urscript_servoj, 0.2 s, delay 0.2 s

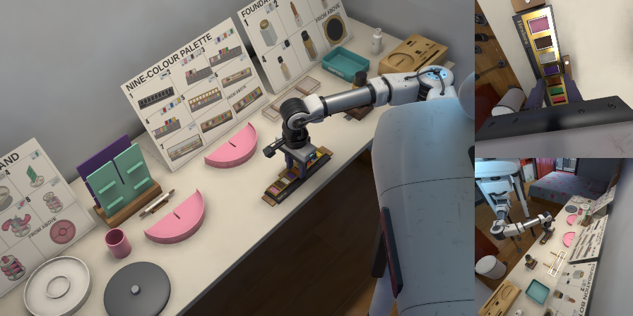R joints 8 88 -90 116 -92 90 -28, 527 338 805, 0 0 -100, 70 72 0, 37. Torso joints 558. Base. Camera -369 347 1909, 65 11 -75, 4 -99 -11
servoj([0.1444, 1.5399, -1.5785, 2.0203, -1.6046, 1.5738, -0.4926])
rq_move(169)
set_torso([0.558])
set_base([0.000, 0.000, 0.0000])

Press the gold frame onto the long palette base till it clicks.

servoj([0.1434, 1.5302, -1.5953, 2.0166, -1.6191, 1.5634, -0.4946])
rq_move(255)
